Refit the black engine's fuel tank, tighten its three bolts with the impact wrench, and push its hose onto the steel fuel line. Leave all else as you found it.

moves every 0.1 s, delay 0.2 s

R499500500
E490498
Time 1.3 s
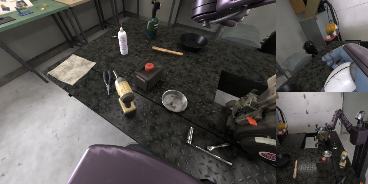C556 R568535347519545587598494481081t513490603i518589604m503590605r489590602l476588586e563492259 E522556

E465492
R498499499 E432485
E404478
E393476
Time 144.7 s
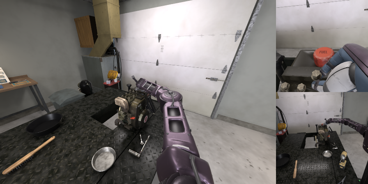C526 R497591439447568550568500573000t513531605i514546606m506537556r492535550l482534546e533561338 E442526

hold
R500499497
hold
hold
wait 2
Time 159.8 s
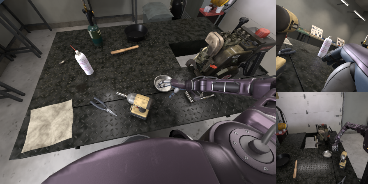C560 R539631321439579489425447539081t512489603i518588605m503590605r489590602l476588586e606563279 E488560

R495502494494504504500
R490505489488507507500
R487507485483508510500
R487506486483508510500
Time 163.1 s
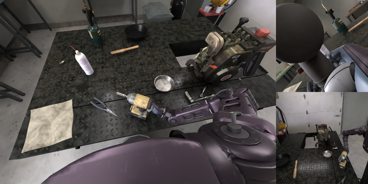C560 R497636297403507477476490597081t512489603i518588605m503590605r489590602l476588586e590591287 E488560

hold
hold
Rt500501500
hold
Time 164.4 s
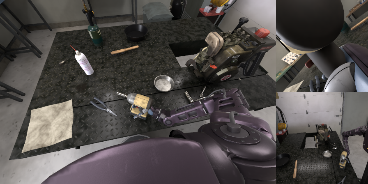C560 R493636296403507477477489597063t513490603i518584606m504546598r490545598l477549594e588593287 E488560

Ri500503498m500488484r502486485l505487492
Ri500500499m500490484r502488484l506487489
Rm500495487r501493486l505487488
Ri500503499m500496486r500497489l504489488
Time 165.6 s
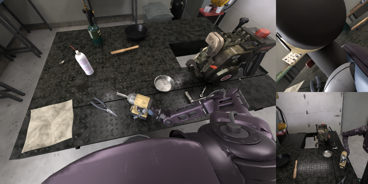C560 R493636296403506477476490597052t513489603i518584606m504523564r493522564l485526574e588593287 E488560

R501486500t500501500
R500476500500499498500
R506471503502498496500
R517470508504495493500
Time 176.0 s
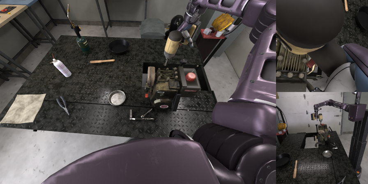C560 R557589364539586468429550549052t513490603i518586605m504523563r492522563l485527569e575531305 E488560

B495462511
B495466510
B496470509
B496475508
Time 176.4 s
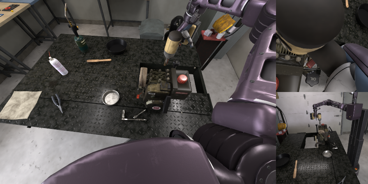C560 R557589364539586468429550549052t513490603i518586605m504523563r492522563l485527569e575531305 E488560

B498480506
B498485504
B499489503
B499495502
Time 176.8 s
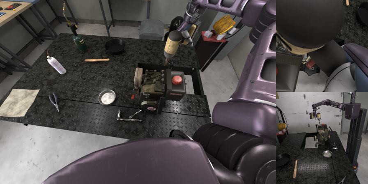C560 R557589364539586468429550549052t513490603i518586605m504523563r492522563l485527569e576531305 E488560

hold
hold
hold
hold
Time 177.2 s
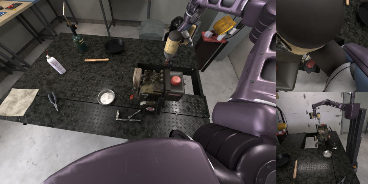C560 R557589364539586468429550549052t513490603i518586605m504523563r492522563l485527569e577531305 E488560

hold
R496496500501500502500
R492497502502500502500
R491496502502500502500
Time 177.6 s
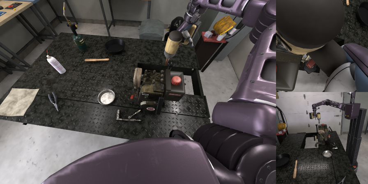C560 R557589364539587468429550549052t513490603i518586605m504523563r492522563l485527569e577531305 E488560

hold
R497495498
hold
hold
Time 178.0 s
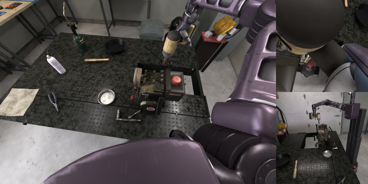C560 R556590365538587469428549550052t513490603i518586605m504523563r492522563l485527569e577532306 E488560

hold
R497504498501500500500
R496514498500500498500
R497522497
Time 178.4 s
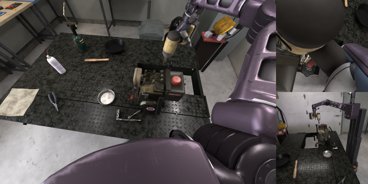C560 R556590365538587469428549550052t513490603i518586605m504523563r492522563l485527569e576532306 E488560

R497521497500500498500
R498516497
R498509497
hold
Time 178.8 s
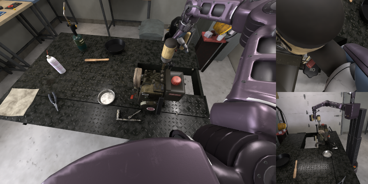C560 R555600365541585467430552549052t513490603i518586605m504523563r492523563l485527569e575536308 E488560

hold
hold
hold
hold
hold
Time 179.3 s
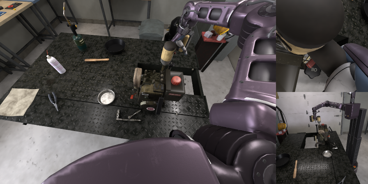C560 R555602365541585468430552549052t513490603i518586605m504523563r492523563l485527569e575536308 E488560

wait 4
R498496497
R498497497
R498498498
R498498498
R498499498
R498499498
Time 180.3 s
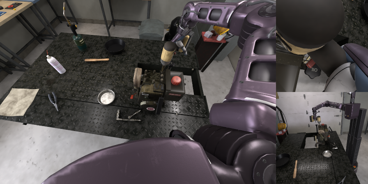C560 R555602365541585468430552549052t513490603i518586605m504523563r492523563l485527569e576537308 E488560

R498500498
R498499498
R497500497
R498500497501500500500
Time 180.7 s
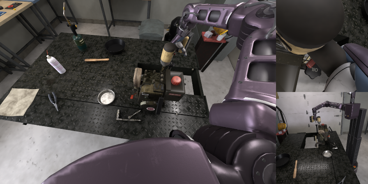C560 R555604365541585467430552549052t513490603i518586605m504523563r492523563l485527569e575538308 E488560

hold
hold
R497499497
hold
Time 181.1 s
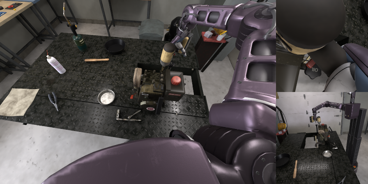C560 R555605365540586468430552549052t513490603i518586605m504523563r492522563l485527569e575538309 E488560

hold
Ri500499500
Ri500488503
Ri501475503
Ri501475502
Ri501475499
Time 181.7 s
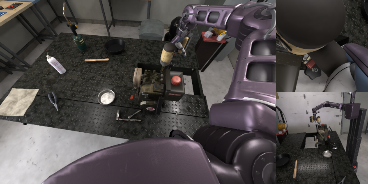C560 R555605365540586467430551549049t513490603i518581607m504523563r492522563l485527569e575538309 E488560

Ri500476497
Ri500476497
Ri499480497
Rt500501500i499485497
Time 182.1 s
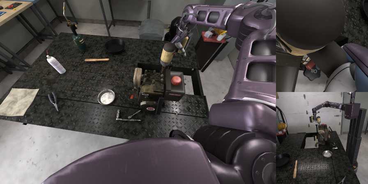C560 R555605365540586468430551550039t513490603i520562609m504522562r492522563l485527569e576538308 E488560

Ri499485498l505501496
Ri499488498
hold
hold
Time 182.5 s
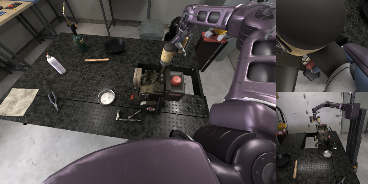C560 R555605365539586468430551550037t513491603i521560608m504522562r492522563l485527569e576538308 E488560

Ri497497498
Ri497482495
Ri497479493
Ri498478492
Ri498478491
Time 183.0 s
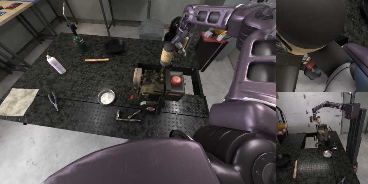C560 R555605365539586468430551550034t513491603i519554606m504522562r493522563l485527569e575538308 E488560

Ri498479489
Ri498480489
Ri496481488
Ri495482487
